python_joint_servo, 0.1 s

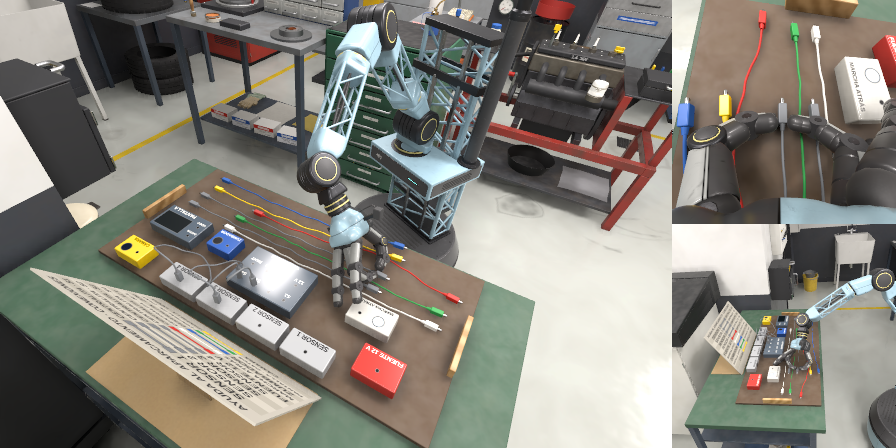R joints -6 35 28 90 37 52 -18, 657 502 22, -18 70 -70, 93 36 12, 11, tips 0 -20 158, 30 124 157, 0 14 160, -30 125 157. Torso joints 241. Base. Camera 1082 889 704, -44 -58 -68, -83 56 5
arm.servo_j([-0.110, 0.619, 0.488, 1.572, 0.653, 0.907, -0.317])
arm.gripper.move(0.011)
arm.move_thumb(0.000, -0.020, 0.158)
arm.move_index(0.030, 0.124, 0.157)
arm.move_middle(0.000, 0.014, 0.160)
arm.move_ring(-0.030, 0.125, 0.157)
torso.move(0.241)
base.move(0.000, 0.000, 0.000)

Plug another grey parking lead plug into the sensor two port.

arm.servo_j([-0.110, 0.621, 0.488, 1.571, 0.653, 0.907, -0.318])
arm.gripper.move(0.007)
arm.move_thumb(0.000, -0.016, 0.158)
arm.move_ring(-0.030, 0.124, 0.157)
